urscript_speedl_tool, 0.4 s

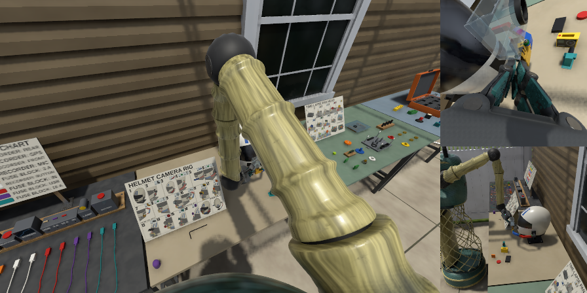R 158 709 634, 49 52 70, 34 62 -70, 5. Base. Head -15 40. Camera 1684, 0 64 77, 100 0 0

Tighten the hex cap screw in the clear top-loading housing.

speedl(in_tool([-0.002, -0.009, -0.006, 1.17, -0.02, 1.26]), a=5)
rq_move(255)
set_base([0.000, 0.000, 0.000])
set_head([0.00, 0.00])
